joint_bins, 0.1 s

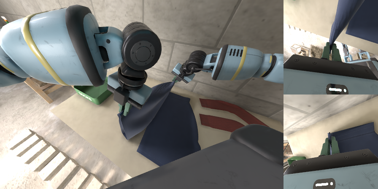R joints 131 62 -114 102 -110 58 -79, 600 -381 143, 51 -6 -86, -69 -62 -37, 7. L joints 134 2 -88 98 107 -105 50, 383 -22 253, 4 26 -96, -72 -66 -21, 9. Torso joints 413. Base. Head -17 46. Camera 189 -24 520, 67 -21 -72, -30 -96 0

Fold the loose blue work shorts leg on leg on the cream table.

126 120 130 123 128 127 130 17 127 133 128 130 127 127 127 13 128 125 124 126 128 128
